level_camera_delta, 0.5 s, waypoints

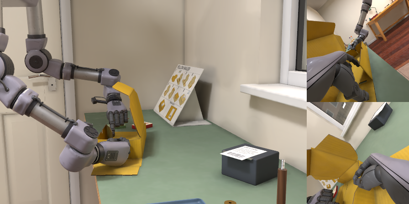R -113 317 1158, 2 2 100, 98 21 -3, 0, tips 14 42 124, 20 48 124, 5 45 63, -12 43 56, -28 40 51. L -160 344 1376, 7 95 -29, -23 30 93, 51, tips 15 -2 125, 25 -92 126, 5 -44 74, -11 -40 66, -27 -38 59. Base. Camera 1180, 0 16 99, 100 1 0

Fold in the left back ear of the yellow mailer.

R491512503500499503500t503516494i499489495m500500500r500499500l500500500 L525506554513501503500t500500500i500501500m500500500r500501500l500500499 B500500500
